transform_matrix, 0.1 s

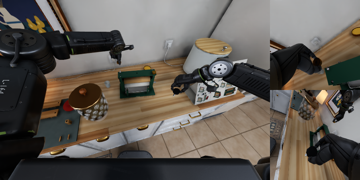R 434 -232 266, 0 0 -100, 40 92 0, 18, tips 12 18 104, 12 59 105, 6 38 53, -9 36 47, -19 35 43. L 661 110 293, 1 0 -100, -93 -37 -1, 14, tips 13 -21 104, 13 -56 105, 5 -38 53, -8 -35 47, -18 -35 43. Base. Head 0 52. Camera 130 -2 660, 61 0 -79, 0 -100 0
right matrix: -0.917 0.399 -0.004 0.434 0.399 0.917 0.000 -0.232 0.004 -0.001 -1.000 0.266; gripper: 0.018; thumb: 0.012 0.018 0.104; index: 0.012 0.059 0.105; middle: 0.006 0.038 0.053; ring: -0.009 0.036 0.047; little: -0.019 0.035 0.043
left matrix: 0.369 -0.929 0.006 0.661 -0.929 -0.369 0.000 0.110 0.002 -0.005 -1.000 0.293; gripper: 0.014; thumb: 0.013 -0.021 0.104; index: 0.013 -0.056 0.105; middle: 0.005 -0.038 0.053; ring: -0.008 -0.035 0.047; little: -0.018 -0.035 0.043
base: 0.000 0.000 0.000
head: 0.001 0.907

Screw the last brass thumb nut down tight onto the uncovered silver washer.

right gripper: 0.003; thumb: 0.013 0.032 0.102; index: 0.015 0.046 0.101; middle: 0.006 0.038 0.054; little: -0.018 0.035 0.043
left matrix: 0.375 -0.927 0.005 0.658 -0.927 -0.375 0.000 0.109 0.001 -0.004 -1.000 0.253; gripper: 0.000; thumb: 0.014 -0.034 0.101; index: 0.015 -0.044 0.102; ring: -0.008 -0.035 0.048; little: -0.018 -0.035 0.042
